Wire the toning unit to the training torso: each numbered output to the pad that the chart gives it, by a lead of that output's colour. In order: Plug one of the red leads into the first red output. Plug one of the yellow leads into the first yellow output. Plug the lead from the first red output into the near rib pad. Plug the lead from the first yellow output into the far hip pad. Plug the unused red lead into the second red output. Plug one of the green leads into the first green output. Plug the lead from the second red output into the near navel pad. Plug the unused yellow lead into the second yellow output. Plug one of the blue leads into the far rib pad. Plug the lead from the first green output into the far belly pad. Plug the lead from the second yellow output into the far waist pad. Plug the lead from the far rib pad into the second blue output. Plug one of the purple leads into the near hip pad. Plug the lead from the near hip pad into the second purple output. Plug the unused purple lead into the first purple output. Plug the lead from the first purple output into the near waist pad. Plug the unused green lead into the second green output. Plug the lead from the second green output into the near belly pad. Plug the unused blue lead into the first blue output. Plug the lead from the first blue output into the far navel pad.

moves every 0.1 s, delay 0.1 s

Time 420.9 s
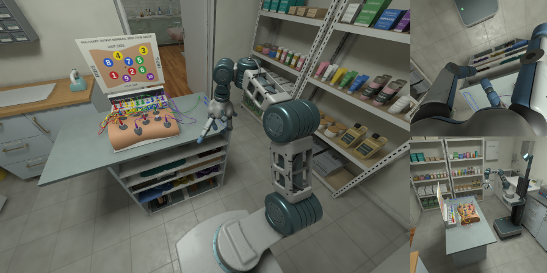C545 R515614376500600500427500569018t500481657i624500638m500519658r375500638e551558324

B543500500
B551500500
B557500501
B562500501
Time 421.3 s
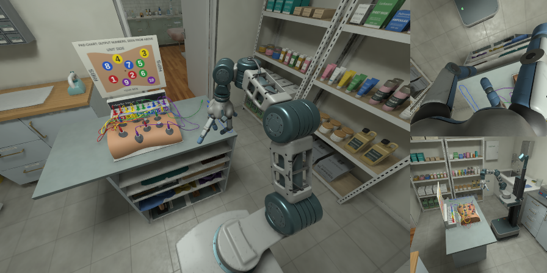C545 R515614376500600500427500569018t500481657i624500638m500519658r375500638e551558326

B565500500
B566500500
B567500500
B566500500
